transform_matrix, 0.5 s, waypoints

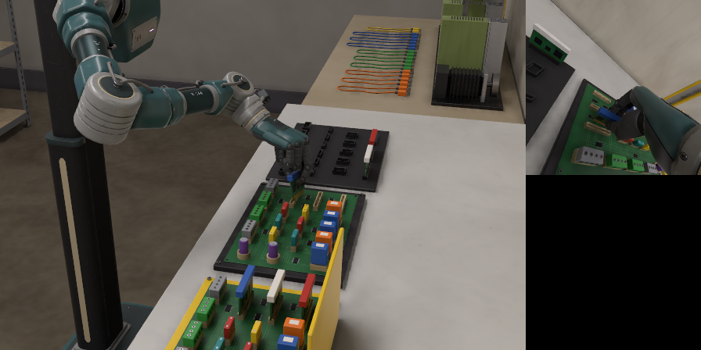R 524 -184 66, 24 -16 -96, 95 -15 27, 0, tips 16 39 124, 24 51 125, 5 52 124, -10 43 56, -22 42 51. Base. Camera 792 -1431 697, -24 87 -44, 96 26 0
matrix: 0.184 0.953 0.242 0.524 0.975 -0.147 -0.163 -0.184 -0.120 0.266 -0.956 0.066; gripper: 0.000; thumb: 0.016 0.039 0.124; index: 0.024 0.051 0.125; middle: 0.005 0.052 0.124; ring: -0.010 0.043 0.056; little: -0.022 0.042 0.051
base: 0.000 0.000 0.000

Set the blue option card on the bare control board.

matrix: 0.184 0.953 0.243 0.525 0.976 -0.147 -0.163 -0.183 -0.120 0.267 -0.956 0.076; thumb: 0.018 0.060 0.115; index: 0.020 0.039 0.120; middle: 0.006 0.043 0.120; little: -0.021 0.041 0.052
